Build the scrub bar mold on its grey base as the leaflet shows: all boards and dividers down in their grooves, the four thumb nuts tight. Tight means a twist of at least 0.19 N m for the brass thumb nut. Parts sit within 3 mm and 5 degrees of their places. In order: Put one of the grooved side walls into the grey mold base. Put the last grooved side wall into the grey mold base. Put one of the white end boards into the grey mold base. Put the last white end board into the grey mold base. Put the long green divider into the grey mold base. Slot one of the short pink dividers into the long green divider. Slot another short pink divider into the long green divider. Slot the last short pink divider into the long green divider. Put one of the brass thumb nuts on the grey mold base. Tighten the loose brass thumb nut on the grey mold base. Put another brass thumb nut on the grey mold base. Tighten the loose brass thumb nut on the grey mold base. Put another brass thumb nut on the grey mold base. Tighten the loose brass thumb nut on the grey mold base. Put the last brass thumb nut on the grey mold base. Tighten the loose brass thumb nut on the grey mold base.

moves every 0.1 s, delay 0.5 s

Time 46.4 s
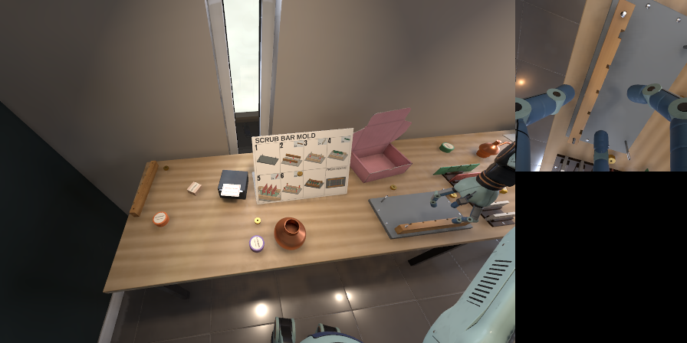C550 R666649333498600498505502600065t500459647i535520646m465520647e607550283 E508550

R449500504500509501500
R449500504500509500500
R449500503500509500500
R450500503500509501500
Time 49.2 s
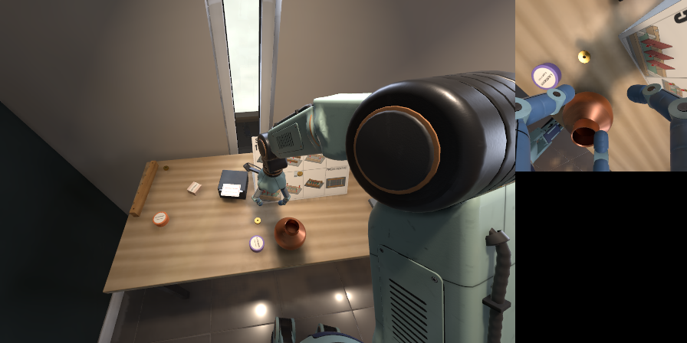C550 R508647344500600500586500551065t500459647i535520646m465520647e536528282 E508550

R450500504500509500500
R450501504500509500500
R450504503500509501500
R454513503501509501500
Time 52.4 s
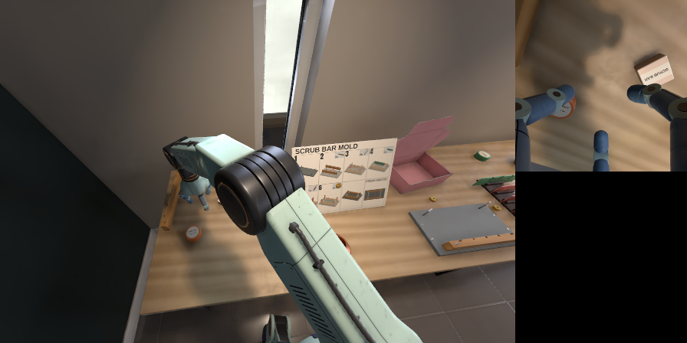C550 R446659348500600500600501508065t500459647i535520646m465520647e503558290 E508550

B507527500
B507524500
B506521500
B505517500
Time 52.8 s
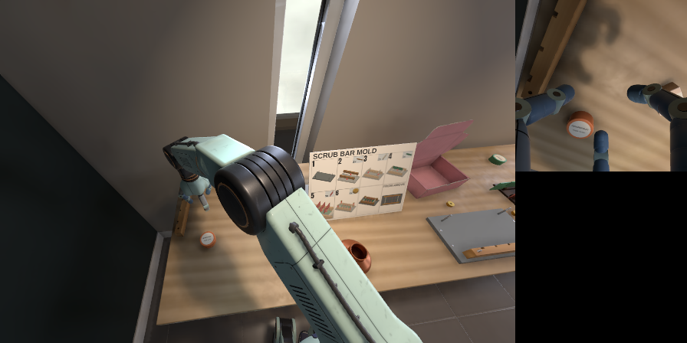C550 R446659348500600500600500508065t500459647i535520646m465520647e503558291 E508550

B503514500
B502510500
hold
hold
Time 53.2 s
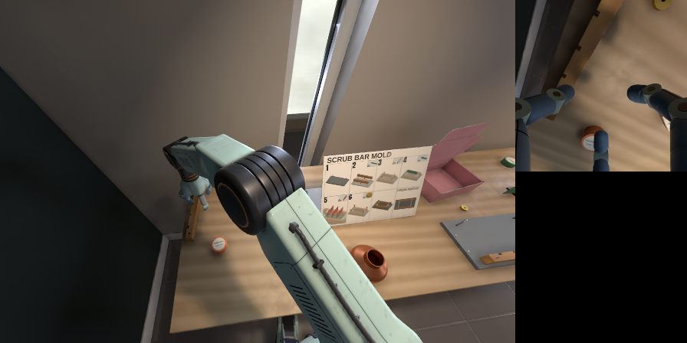C550 R446659348500600500600500508065t500459647i535520646m465520647e502558291 E508550

hold
R496504508
R491509515500501500500
R491515515500502499500
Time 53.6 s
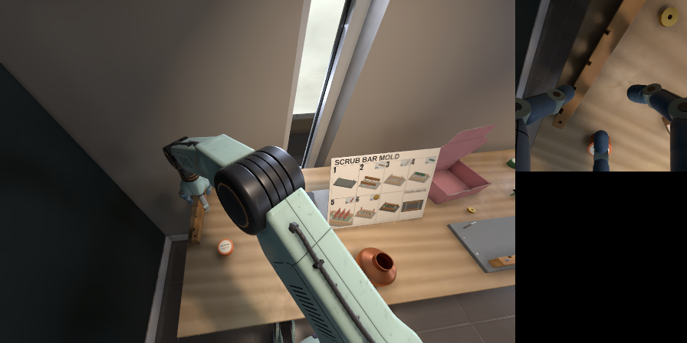C550 R446659348500600500600500508065t500459647i535520646m465520647e501558291 E508550

R494517510
R498512505
hold
R500500500
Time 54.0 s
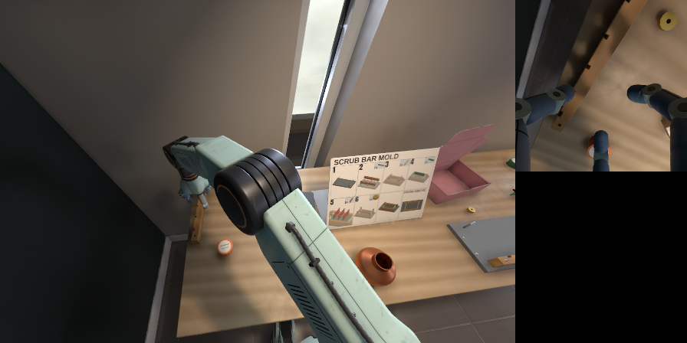C550 R445660350499600500600501508065t500459647i535520646m465520647e500560292 E508550

hold
hold
hold
R499500500500501500500
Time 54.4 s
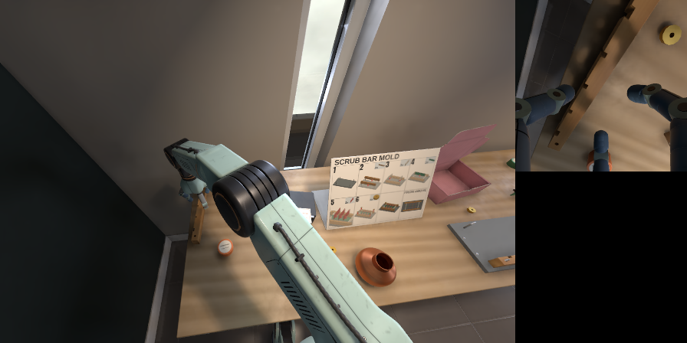C550 R443666354500600500600500506065t500459647i535520646m465520647e497569295 E508550

hold
R499500500
hold
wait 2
R499509499
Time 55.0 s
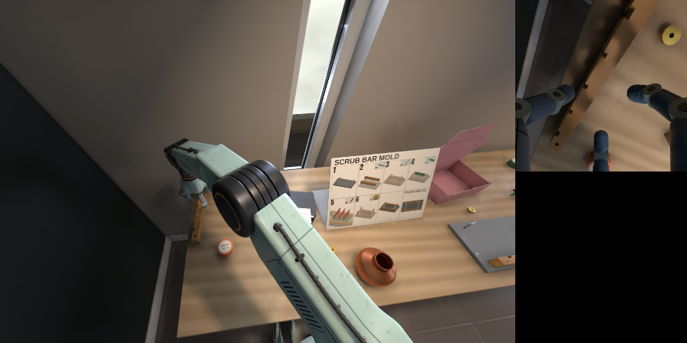C550 R443665354500600500600500506065t500459647i535520646m465520647e497569295 E508550

R498519497
R498525497
R498526497
R499524499
R500520500
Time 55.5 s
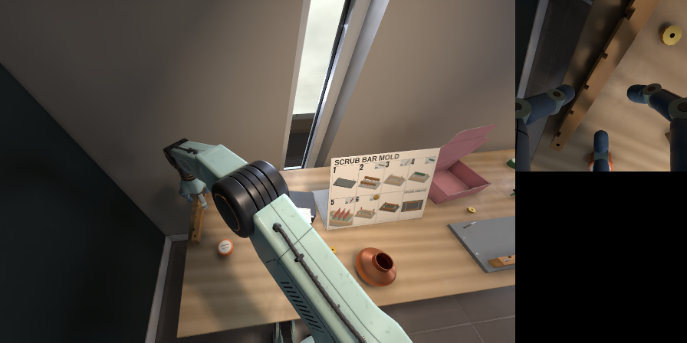C550 R442666354500600500600500505065t500459647i535520646m465520647e497569295 E508550

R500511500
hold
hold
Rt500506500i495497500m505497500
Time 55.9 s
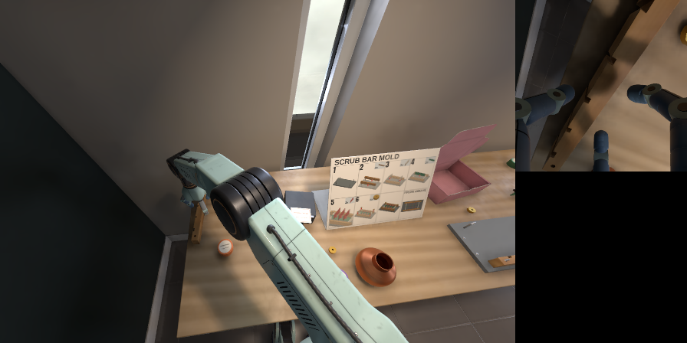C550 R441677352500600500600500505065t500459647i535520646m465520647e495575296 E508550

Rt500513500i490494500m511494500
Rt500513500i490494500m511494500
Rt500513500i490494500m511494500
Rt500506500i491495500m505497500
Rt500501500i496498500m505497500
